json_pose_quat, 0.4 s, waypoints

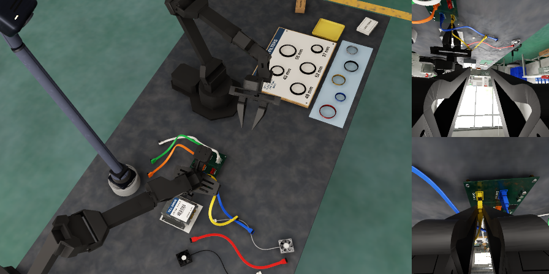R 236 145 44, -8 54 -84, -99 -14 0, 5. L 306 292 231, 22 -79 -58, 97 26 1, 29. Camera 643 -285 1234, -35 40 -85, 82 57 -7
{"right": {"position": [0.236, 0.145, 0.044], "rotation": [0.185, -0.722, 0.631, 0.215], "gripper": 0.005}, "left": {"position": [0.306, 0.292, 0.231], "rotation": [0.367, 0.542, 0.703, -0.277], "gripper": 0.029}}

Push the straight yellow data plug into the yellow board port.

{"right": {"rotation": [0.185, -0.723, 0.630, 0.215], "gripper": 0.000}}
